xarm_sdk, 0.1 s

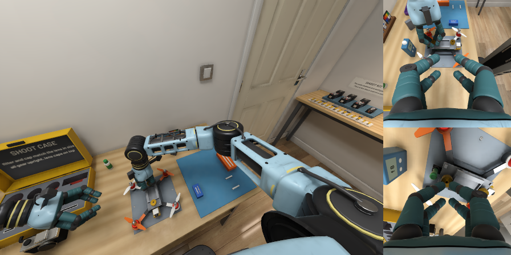R 449 44 893, -5 13 -99, -94 -35 0, 5, tips 19 -10 131, 19 11 131, -19 10 131, -19 -11 131. L 395 193 989, -2 -79 -62, -100 2 0, 26, tips 19 21 131, 19 -21 131, -19 -21 131, -19 21 131. Base. Camera 130 -34 1455, 67 -32 -67, -42 -91 0
right.set_servo_cartesian([449.2, 43.5, 892.7, -179.9, 7.9, -69.3])
right.set_gripper_position(39)
right.move_thumb(18.7, -10.4, 130.8)
right.move_index(18.6, 11.0, 131.3)
right.move_middle(-18.6, 10.3, 131.2)
right.move_ring(-18.6, -10.6, 131.1)
left.set_servo_cartesian([394.5, 193.3, 988.7, -180.0, -51.8, -91.2])
left.set_gripper_position(195)
left.move_thumb(18.6, 20.9, 131.2)
left.move_index(18.6, -20.9, 131.1)
left.move_middle(-18.6, -21.1, 131.4)
left.move_ring(-18.6, 21.1, 131.1)
base.move(0.0, 0.0, 0.0)

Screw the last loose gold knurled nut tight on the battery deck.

right.set_servo_cartesian([441.3, 38.2, 892.1, -179.5, 8.2, -35.3])
right.set_gripper_position(37)
right.move_thumb(18.8, -10.4, 130.7)
right.move_index(18.6, 11.5, 131.7)
right.move_middle(-18.6, 11.0, 131.2)
right.move_ring(-18.6, -10.2, 131.3)
left.set_servo_cartesian([394.4, 193.2, 988.7, -179.9, -51.7, -91.2])
left.set_gripper_position(194)
left.move_thumb(18.6, 21.0, 131.3)
left.move_index(18.6, -20.6, 131.4)
left.move_middle(-18.6, -21.7, 131.2)
left.move_ring(-18.6, 21.6, 131.5)
base.move(-0.1, 0.0, 0.0)
